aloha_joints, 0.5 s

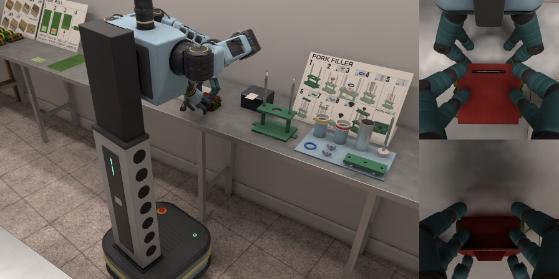R joints 91 -1 -127 118 40 -75 37, 348 37 806, 55 10 -83, -17 99 0, 49, tips 19 -33 131, 19 33 131, -19 33 131, -19 -33 131. L joints 87 23 -107 92 107 -77 -16, 388 44 852, -34 -6 -94, -17 98 0, 49, tips 19 33 131, 19 -32 131, -19 -33 131, -19 33 131. Torso joints 686. Base. Camera -738 -1045 1639, 61 57 -55, 69 -73 0
[1.525, 0.401, -1.865, 1.601, 1.866, -1.339, -0.276, 0.44, 0.019, 0.033, 0.131, 0.019, -0.032, 0.131, -0.019, -0.033, 0.131, -0.019, 0.033, 0.131, 1.584, -0.021, -2.216, 2.055, 0.692, -1.316, 0.653, 0.44, 0.019, -0.033, 0.131, 0.019, 0.033, 0.131, -0.019, 0.033, 0.131, -0.019, -0.033, 0.131, 0.686, 0.000, 0.000, 0.000]

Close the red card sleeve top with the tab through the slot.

[1.512, 0.392, -1.867, 1.571, 1.864, -1.338, -0.296, 0.44, 0.019, 0.033, 0.131, 0.019, -0.032, 0.131, -0.019, -0.033, 0.132, -0.019, 0.033, 0.131, 1.574, -0.026, -2.219, 2.064, 0.685, -1.328, 0.666, 0.45, 0.019, -0.033, 0.131, 0.019, 0.033, 0.131, -0.019, 0.033, 0.131, -0.019, -0.033, 0.131, 0.686, 0.000, 0.000, 0.000]
